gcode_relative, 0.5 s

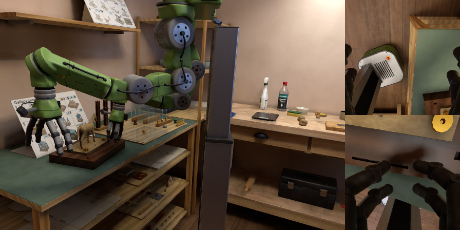R 386 -68 908, 14 9 -99, -1 -100 -9, 28, tips 19 -22 147, 18 22 147, -18 22 147, -18 -22 147. L 437 448 1047, 0 0 -100, 92 -39 0, 126, tips 18 74 147, 18 -74 147, -18 -74 147, -18 74 147. Base. Camera -19 1244 1356, 8 -97 -23, -99 -10 4

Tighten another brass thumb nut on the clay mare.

T1 G91 G1 X10.1 Y-19.9 Z8.1 A-0.1 B0.1 C-6.2 S27.9
T2 G91 G1 X1.6 Y1.2 Z-1.2 A-0.1 B0.1 C0.0 S126.1
M100 (base) -0.4 -0.3 0.0
